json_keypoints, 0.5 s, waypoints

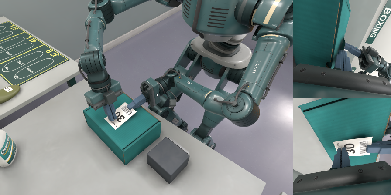R 537 -25 112, 0 26 -97, -100 0 0, 2. L 458 -17 106, 98 -10 -17, 17 0 99, 0. Base. Camera 762 390 666, -48 -51 -71, -73 69 0
{"right": {"points": [536.7, -55.3, 227.7, 548.0, -24.6, 111.7, 526.1, -24.6, 111.6]}, "left": {"points": [340.4, -5.8, 126.2, 459.8, -17.3, 116.2, 456.5, -17.2, 96.4]}, "base": [0.0, 0.0, 0.000]}

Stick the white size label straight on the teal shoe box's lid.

{"right": {"points": [536.8, -55.3, 218.3, 550.1, -24.6, 102.4, 524.2, -24.6, 102.3]}, "left": {"points": [340.4, -5.7, 126.3, 459.9, -17.2, 116.3, 456.6, -17.1, 96.5]}, "base": [-0.1, -0.2, 0.000]}
